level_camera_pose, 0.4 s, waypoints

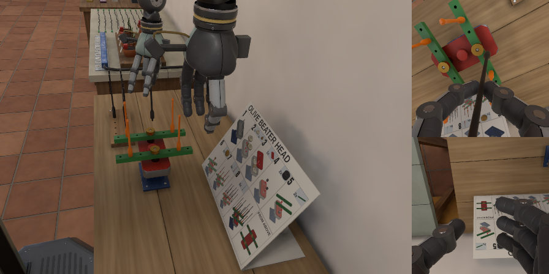R 19 269 431, -1 100 1, -30 -1 95, 34, tips 0 -26 145, 23 25 147, 0 26 147, -23 25 147. L -134 415 837, -3 100 -7, 28 7 96, 0, tips 0 11 145, 23 -86 141, 0 -7 147, -23 -86 141. Base. Camera 746, 4 59 81, 100 -8 0
R505567358499600501470499595034t500500500i500500500m500500500r500500500 L466604459497600493528507596000t500500500i500500500m500500500r500500500 B500500500

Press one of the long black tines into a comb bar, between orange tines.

Ri500501500r500499500 L480602440498600493516507598001t500493497i500505503m500510496r500506503
